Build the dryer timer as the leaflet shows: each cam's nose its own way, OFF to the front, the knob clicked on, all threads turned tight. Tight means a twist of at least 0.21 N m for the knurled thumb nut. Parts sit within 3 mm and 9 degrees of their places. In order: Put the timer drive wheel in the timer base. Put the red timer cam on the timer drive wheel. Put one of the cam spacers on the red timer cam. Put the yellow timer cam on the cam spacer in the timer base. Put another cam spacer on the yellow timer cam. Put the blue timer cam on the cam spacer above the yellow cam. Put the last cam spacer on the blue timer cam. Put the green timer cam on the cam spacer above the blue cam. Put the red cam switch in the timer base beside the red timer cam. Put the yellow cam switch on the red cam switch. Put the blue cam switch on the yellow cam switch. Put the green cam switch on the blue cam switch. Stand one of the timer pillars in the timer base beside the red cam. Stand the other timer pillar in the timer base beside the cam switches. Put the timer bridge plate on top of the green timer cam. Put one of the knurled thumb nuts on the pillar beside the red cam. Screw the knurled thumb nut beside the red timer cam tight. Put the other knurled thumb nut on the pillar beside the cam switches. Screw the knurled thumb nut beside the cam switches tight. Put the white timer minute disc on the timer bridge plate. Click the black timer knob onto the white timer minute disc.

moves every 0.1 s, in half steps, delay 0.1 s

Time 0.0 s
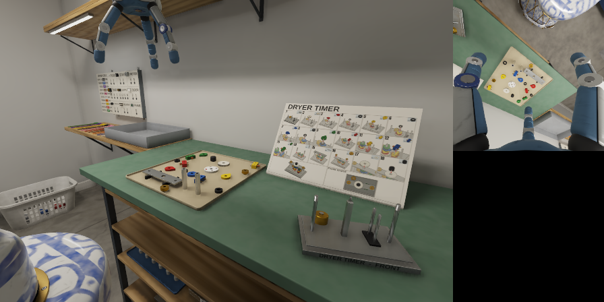C516 R456484372500600499411500545142t500418647i571541647m429541647e426437297

hold
B502500499
B508500497
B517501493
B525501490
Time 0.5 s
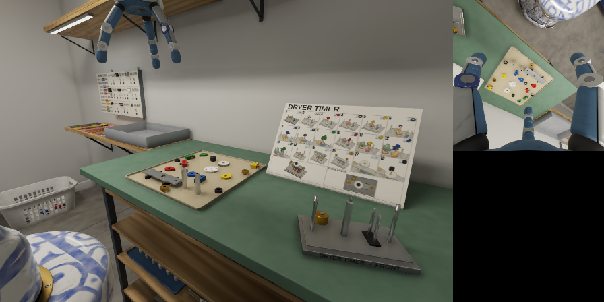C516 R459484374500600500411500546142t500418647i571541647m429541647e428437300

B532501487
B537502485
B541502483
B543501482
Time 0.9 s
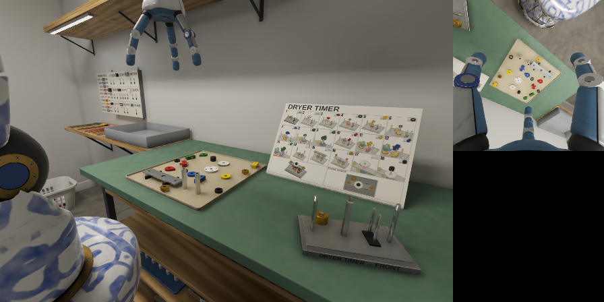C516 R469484387500600499413500550142t500418647i571541647m429541647e436437314

B542501482
B541502483
B539502484
B534501486
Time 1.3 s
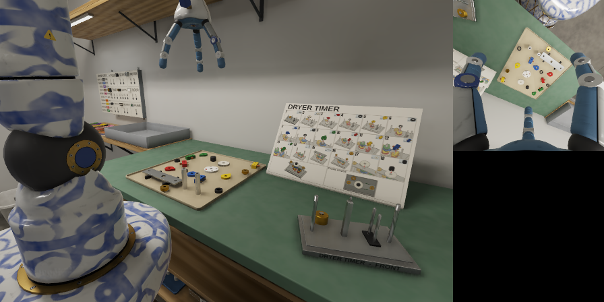C516 R481484399500600499416500554142t500418647i571541647m429541647e443437326

B528501489
B521501492
B513501495
hold
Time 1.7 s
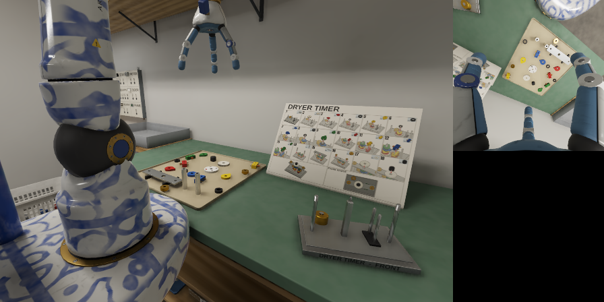C516 R490485407500600499417500556142t500418647i571541647m429541647e450437337

hold
hold
hold
hold
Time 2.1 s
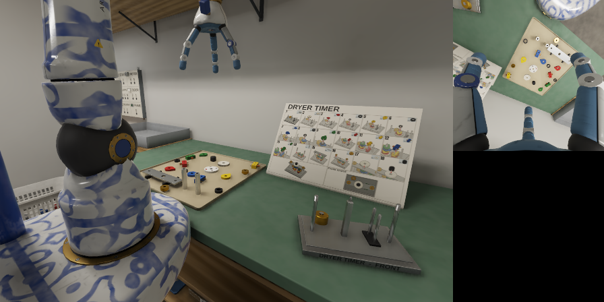C516 R490485408500600499417500556142t500418647i571541647m429541647e451437338

hold
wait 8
R500500504
R502504510t500503500i498499500m502499500
R504522522t500508500i493496500m507496500
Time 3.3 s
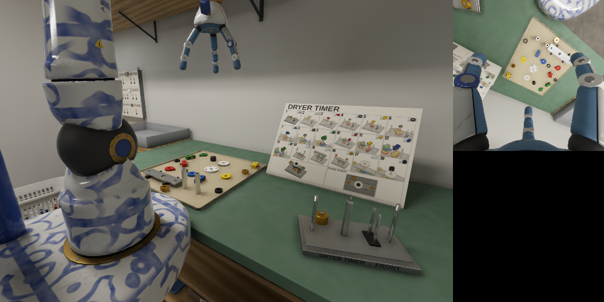C516 R490484408500600499418500557142t500418647i571541647m429541647e451437338

R505544536500502500500t500512500i490494500m510494500
R507566554t500510500i491495500m509495500
R509580566t500508500i491495500m509495500
R509588572502502500500t500506500i491495500m509495500
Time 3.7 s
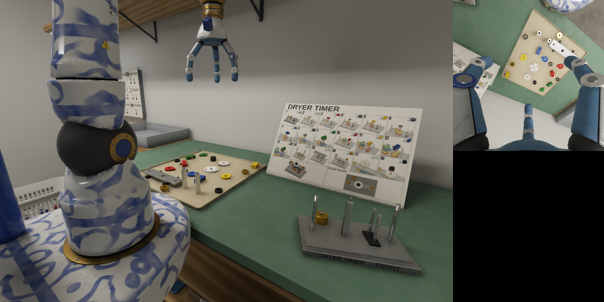C516 R491494416500600499418501557125t500430647i561535647m439535647e453437344

R509592572502504500500t500505500i491495500m509495500
R511594574t500506500i491495500m509495500
R511594576502502500500t500507500i491495500m509495500
R511592574t500507500i491494500m509494500
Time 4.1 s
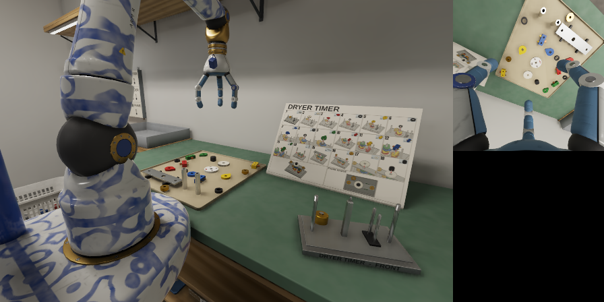C516 R494517434499600499419500559101t500438647i549529647m451529647e460443363

R509592572502502498500t500508500i491494500m510494500
R511592574504504498500t500508500i490494496m510494496
R511594574t500508499i490494491m510494491
R511600568502502500500t500508500i495498496m504498496
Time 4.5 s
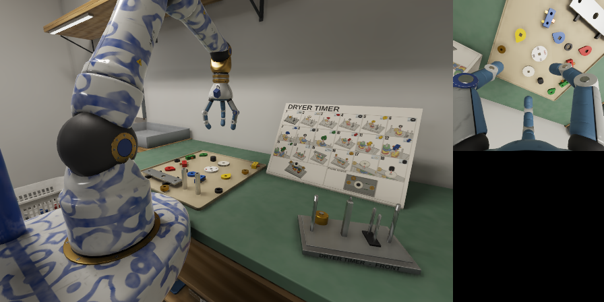C516 R495535448500600499420500560080t500447647i539522646m461522646e465449376

R509602558t500510496i497498495m503498495
R507602544502502498500t500511492
R505598532t500507500i490494495m510494495
R502580518t500501499i499500499m501500499
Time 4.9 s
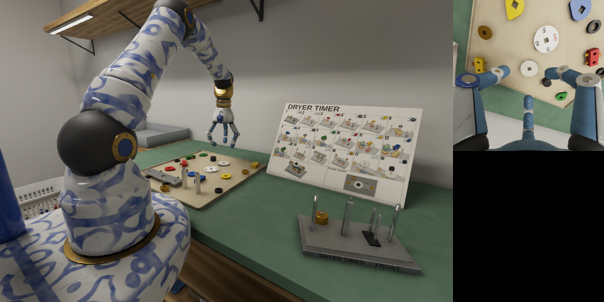C516 R497560461500600499421501562059t500461641i532518639m468518639e470465394

R500558508t500502497i500501500
R500536502t500510495i492496497m508496497
R500520500502500500500t500501497i502501500m498501500
R502508500t500498499m497502501
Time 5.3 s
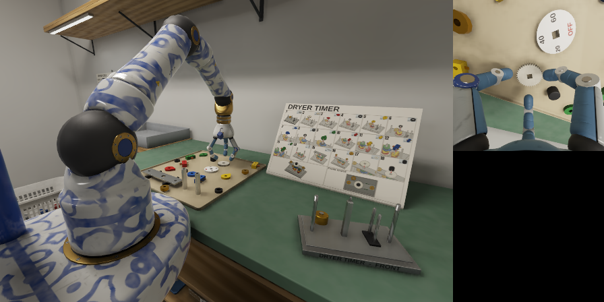C516 R497571463500600499421500562052t500465640i528517637m471517637e471468397

R502504500t500496499
R500502500i503502501
hold
hold
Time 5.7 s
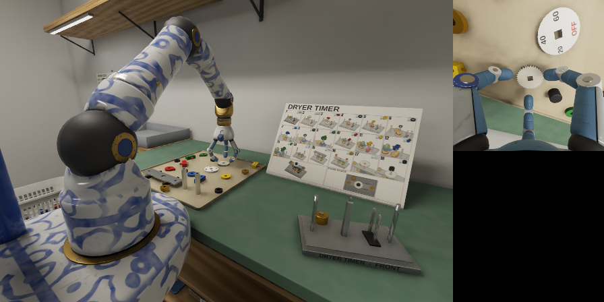C516 R497573463500600500421500562057t500463638i531518638m469518638e472469397

R500512500
R498524502
R498528504
R500524502t500502499i498499497m502499497
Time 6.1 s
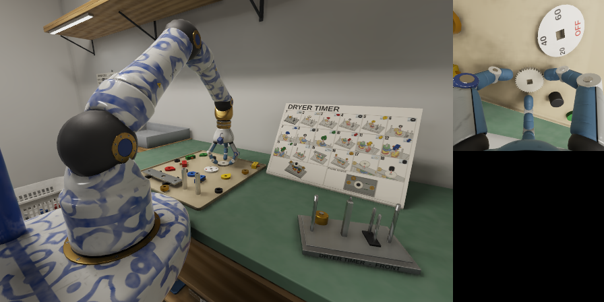C516 R497577463500600500421500562057t500464638i531518638m469518638e472471398

R500516500t500506494i496498494m504498494e494508508
R500510500t500505495i496498495m504498495
R498510502i496498497m504498497
R500506500i501500500m499500500
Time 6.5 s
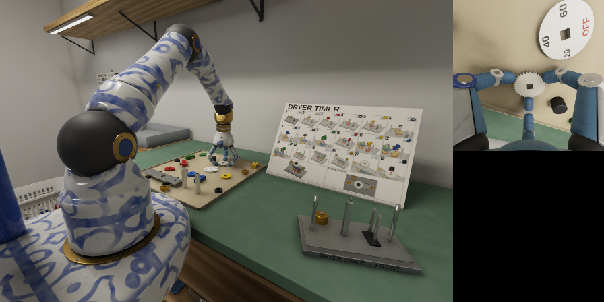C516 R497579463500600500421500561048t500469632i528516633m472516633e471472400

R500508500i501500501m499500501
R500510500t500502500
Rt500503500
hold
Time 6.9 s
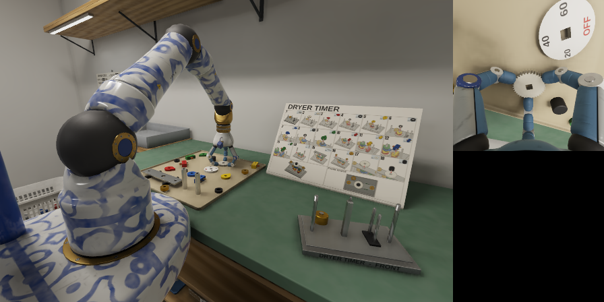C516 R497579463500600500421500561047t500471632i528516632m472516632e471472400

Rt500498501i498499500m502499500
Rt500501500i495498499m505497498
Ri494497498m506497498
hold
Ri495498499
Rm504498499
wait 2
R502494498i496498499
R504476494t500501501i497498500m503499500
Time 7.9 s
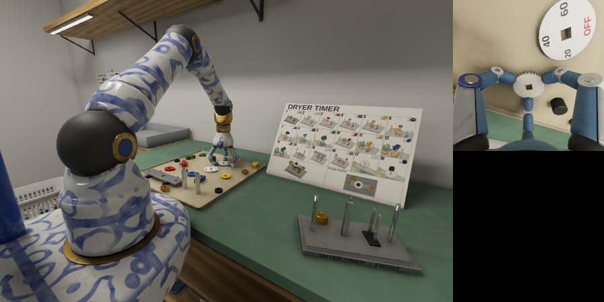C516 R497580463500600500421500561045t500470632i527515631m473515632e471472400

R512448480t500501500i498499500
R521432460500502500500
R539442431500506500500t500500499m503499499
R554460407500508500500i497499499
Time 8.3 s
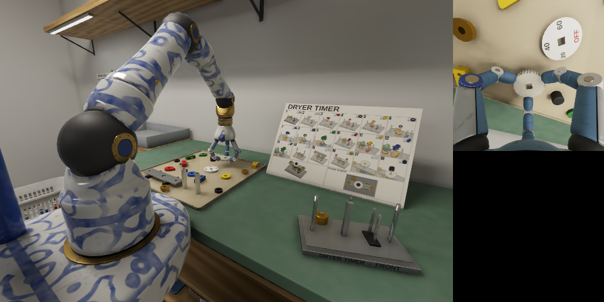C516 R500570459500600500422500562046t500470633i528515632m473515633e471466394

R560474395500508502500
R560478389498508502500t500501500m502499499
R562480389498506500500
R562480389498506500500
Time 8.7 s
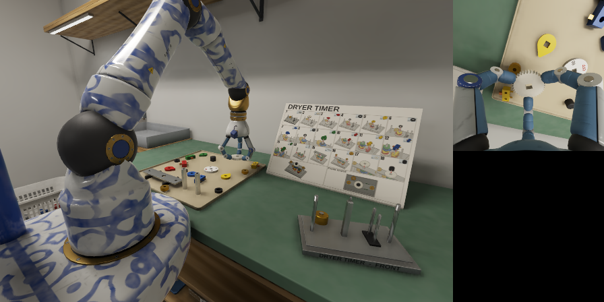C516 R512563437500600501426499567046t500469632i528515632m473515633e475455379

R564480389498508500500
R562480389498508500500
R562480389498508500500
R562480391498508500500
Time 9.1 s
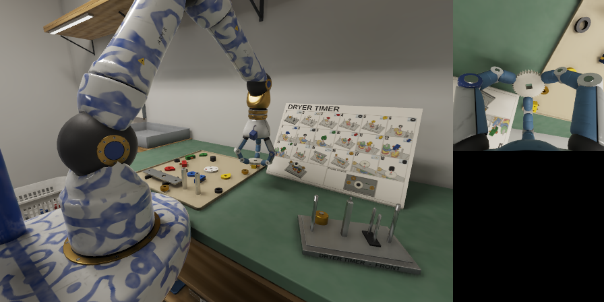C516 R528558409500600501430499571046t500469633i527515632m473515632e478447363

R562480391498508500500
R562480391498508500500
R562480389500508498500e509494470
R562480389500508498500
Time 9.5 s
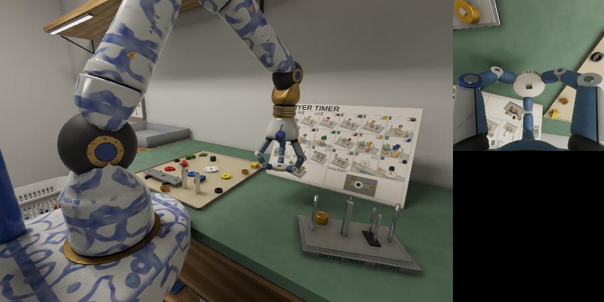C516 R542554385500600501434499575046t500469633i527515632m473515632e480446355

R560480391498508500500
R562480391498508500500
R560480393498506500500
R556482401498506500500
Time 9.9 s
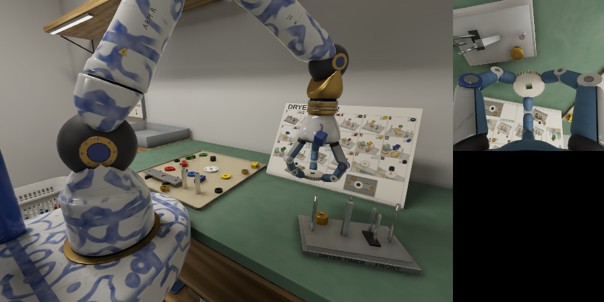C516 R554550364500600501438499579046t500469633i527515632m473515632e484446350

R545494421500506498500
R531508445500504498500
R516516472
R506516492
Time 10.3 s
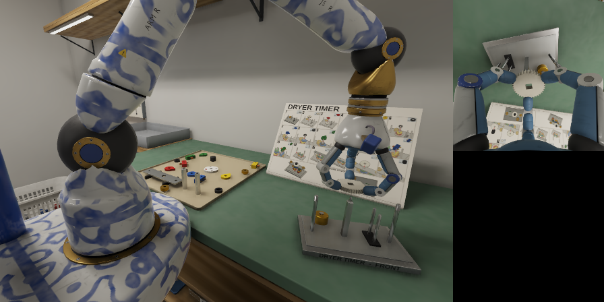C516 R564549345500600501441499581046t500469633i527515632m473515632e492449345

R502512500
R500506500
hold
hold
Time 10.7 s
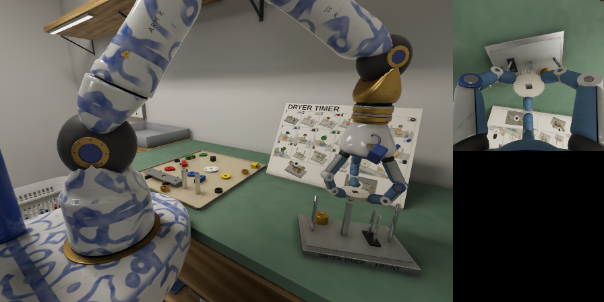C516 R564551345500600501441499581046t500469633i527515632m473515632e492450345

hold
R500500500
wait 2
R496504504500502500500
R494510508500504500500
R496514506
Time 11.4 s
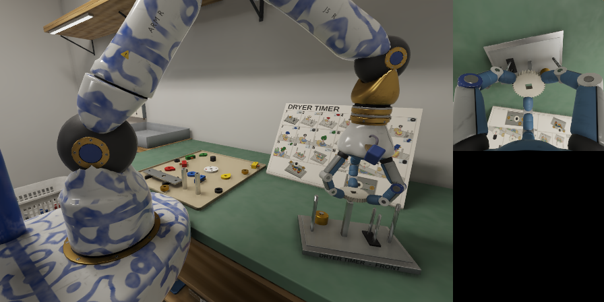C516 R564552346500600501443499582046t500469633i527515632m473515632e492450346

R500514502m502499500
R500514500
R500512500
R500510500t500501499
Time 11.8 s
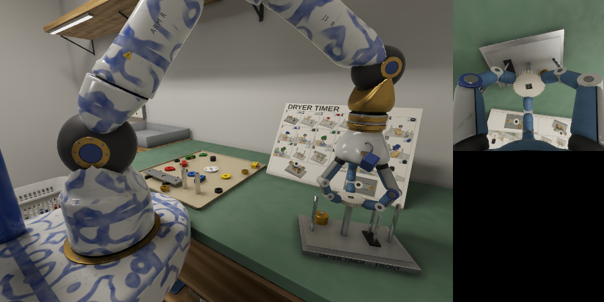C516 R563555346500600501443499582046t500469633i527515632m472515633e493450346

R500510500
hold
hold
Ri498498499
